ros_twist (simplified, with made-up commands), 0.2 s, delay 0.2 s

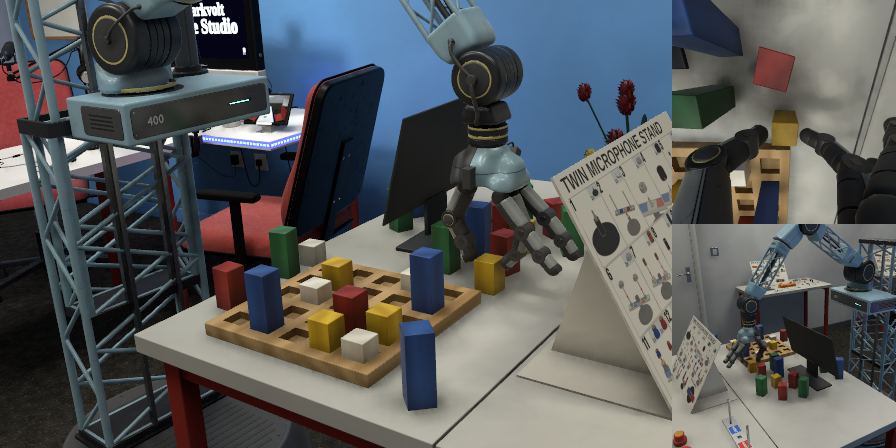R 779 119 865, 0 0 -100, 100 5 0, 42, tips 0 -34 176, 30 124 157, 0 32 178, -30 121 160. Camera 1394 -863 1302, -66 68 -31, 73 67 -7

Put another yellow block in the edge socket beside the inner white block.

twist: {linear: {x: 0.001, y: 0.000, z: -0.002}, angular: {x: 0.00, y: 0.00, z: 0.00}}
gripper: {position: 0.019}
thumb: {thumb_x: 0.000, thumb_y: 0.012, thumb_z: 0.000}
index: {index_x: 0.000, index_y: 0.000, index_z: 0.000}
middle: {middle_x: 0.000, middle_y: -0.012, middle_z: 0.000}
ring: {ring_x: 0.000, ring_y: 0.000, ring_z: 0.000}
